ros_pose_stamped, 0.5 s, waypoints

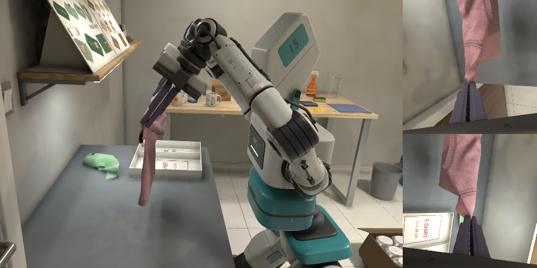R 484 -105 364, 55 0 -84, 84 -5 55, 3. L 498 240 374, 56 -2 -83, -82 4 -56, 3. Base. Camera 451 1064 632, -10 -94 -33, -99 9 5
right_pose: {position: {x: 0.4838, y: -0.1055, z: 0.3639}, orientation: {x: 0.695, y: 0.660, z: 0.207, w: 0.196}}
right_gripper: {position: 0.0029}
left_pose: {position: {x: 0.4977, y: 0.2397, z: 0.3741}, orientation: {x: -0.660, y: 0.691, z: -0.213, w: 0.205}}
left_gripper: {position: 0.0032}
base: {forward: 0.0000, left: 0.0000, turn_left: 0.000}

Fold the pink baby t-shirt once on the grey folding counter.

right_pose: {position: {x: 0.4837, y: -0.1087, z: 0.3695}, orientation: {x: 0.691, y: 0.662, z: 0.203, w: 0.209}}
right_gripper: {position: 0.0033}
left_pose: {position: {x: 0.4991, y: 0.2412, z: 0.3701}, orientation: {x: -0.660, y: 0.691, z: -0.212, w: 0.204}}
left_gripper: {position: 0.0035}
